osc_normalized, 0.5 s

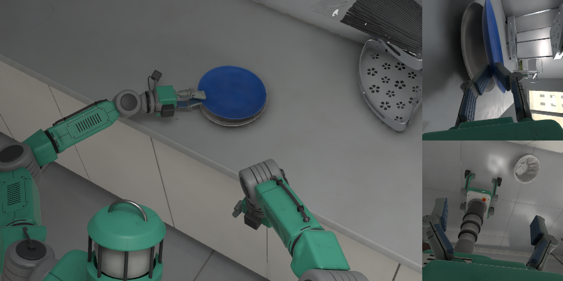R 394 -73 236, 0 0 -100, 0 -100 0, 116. L 714 341 57, 74 -62 -27, 21 -18 96, 6. Camera -172 -448 1671, 41 36 -84, 57 -82 -7

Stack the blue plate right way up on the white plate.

[0.000, 0.000, 0.000, 0.000, 0.000, 0.000, -1.00, 0.002, -0.003, -0.061, 0.016, 0.014, 0.001, 0.72]
